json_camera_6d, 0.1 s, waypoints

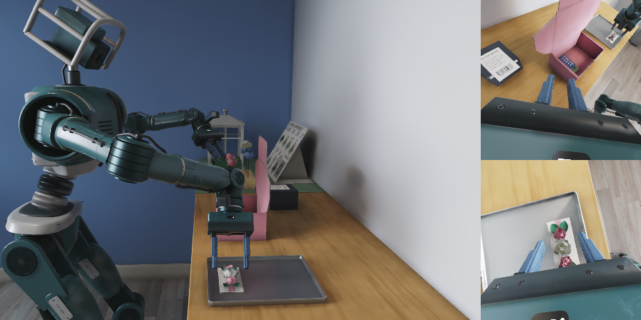R -23 246 1022, 2 93 -37, -100 -2 -9, 63. L -77 -18 1586, 49 72 -49, -78 10 -62, 26. Base. Camera 473, 1 -98 -18
{"right": {"position": [-0.023, 0.246, 1.022], "rotation": [0.087, -0.373, -0.924, -0.996, -0.017, -0.087], "gripper": 0.063}, "left": {"position": [-0.077, -0.018, 1.586], "rotation": [0.404, -0.684, -0.607, -0.775, 0.096, -0.624], "gripper": 0.026}, "base": [0.000, 0.000, 0.000]}

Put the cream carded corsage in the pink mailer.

{"right": {"position": [-0.020, 0.274, 1.009], "rotation": [0.082, -0.371, -0.925, -0.997, -0.016, -0.082], "gripper": 0.063}, "left": {"position": [-0.076, -0.018, 1.586], "rotation": [0.410, -0.683, -0.605, -0.769, 0.098, -0.632], "gripper": 0.026}, "base": [0.000, 0.000, 0.001]}
